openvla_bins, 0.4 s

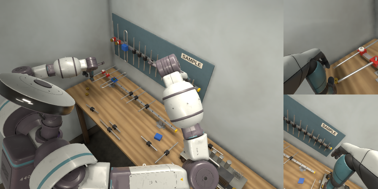R 170 -16 1059, -4 73 68, 73 -44 52, 119, tips 21 -14 152, 30 130 154, 6 130 155. L -442 -134 1710, -5 72 70, 70 52 -49, 20, tips 24 -30 133, 25 -87 135, 9 -54 93. Base. Camera 1211, 4 -73 -68

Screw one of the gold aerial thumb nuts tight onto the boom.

128 128 128 128 128 128 255 128 128 128 128 128 128 128 128 128 105 171 165 126 131 131 45 128 128 128 128 128 128 128 128 128 128 128 128
